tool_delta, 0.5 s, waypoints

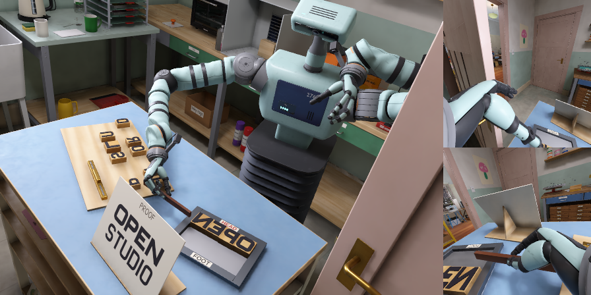R -56 703 787, 63 55 -56, -67 0 -75, 0, tips 13 32 105, 13 48 106, 6 38 54. L 304 358 772, -69 69 -22, -22 10 97, 81, tips 13 10 103, 18 -89 104, 3 -89 105. Base. Camera 771, 8 55 83, 99 -15 0

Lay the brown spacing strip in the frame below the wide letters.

R552501596512500492500t501510497i502489496m500500500 L500500500500500500500 B500500500
